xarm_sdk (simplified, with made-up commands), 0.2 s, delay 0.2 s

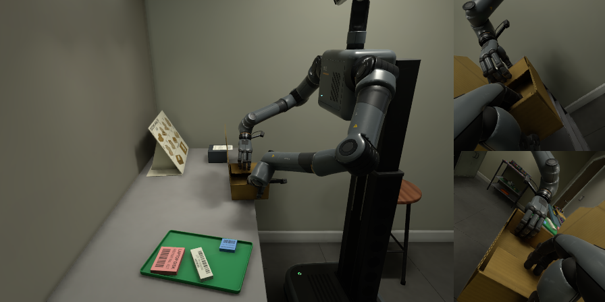R 433 -196 889, 4 20 -98, 17 96 21, 53, tips 17 12 124, 27 81 125, 6 82 125, -16 81 121. L 414 27 849, 1 -23 -97, -4 97 -23, 20, tips 17 -37 122, 26 -73 124, 6 -75 124, -15 -76 121. Base. Camera 594 1114 1462, -4 -94 -35, -100 5 -2
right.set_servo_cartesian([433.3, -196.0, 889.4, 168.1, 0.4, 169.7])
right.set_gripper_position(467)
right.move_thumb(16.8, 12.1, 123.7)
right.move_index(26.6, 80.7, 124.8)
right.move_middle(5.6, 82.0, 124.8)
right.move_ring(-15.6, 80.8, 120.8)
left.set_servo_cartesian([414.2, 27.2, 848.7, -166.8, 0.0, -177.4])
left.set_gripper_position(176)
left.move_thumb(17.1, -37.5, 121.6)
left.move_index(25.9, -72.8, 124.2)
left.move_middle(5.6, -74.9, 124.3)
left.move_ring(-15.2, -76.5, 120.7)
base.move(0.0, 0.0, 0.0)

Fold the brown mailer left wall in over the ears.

right.set_servo_cartesian([434.6, -204.3, 869.9, 173.4, 0.3, 172.4])
right.set_gripper_position(418)
right.move_thumb(16.9, 12.7, 123.7)
right.move_index(26.3, 72.5, 124.8)
right.move_middle(5.6, 80.2, 125.1)
right.move_ring(-15.3, 72.4, 120.8)
left.set_servo_cartesian([414.1, 26.5, 848.6, -165.1, -0.1, -177.5])
left.set_gripper_position(24)
left.move_thumb(20.9, -60.5, 111.5)
left.move_index(25.0, -57.0, 120.3)
left.move_middle(5.6, -66.8, 122.2)
left.move_ring(-15.4, -72.9, 120.3)
